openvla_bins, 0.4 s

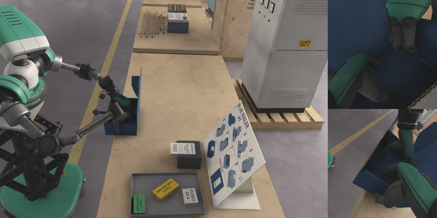R -239 102 1567, -4 80 60, 1 -60 80, 39, tips 15 23 124, 21 77 125, 4 76 125, -12 75 121, -27 76 109. L -227 41 1687, -5 82 57, -97 -17 15, 70, tips 15 -6 125, 21 -86 126, 4 -96 125, -12 -89 121, -27 -91 109. Base. Camera 1012, 4 -82 -56

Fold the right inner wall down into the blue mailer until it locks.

128 136 129 120 128 127 76 128 131 127 128 125 127 128 125 128 128 128 128 128 125 128 128 128 128 128 128 128 199 128 128 128 128 127 128 128 133 129 128 128 128 128 128 128 128 128 128
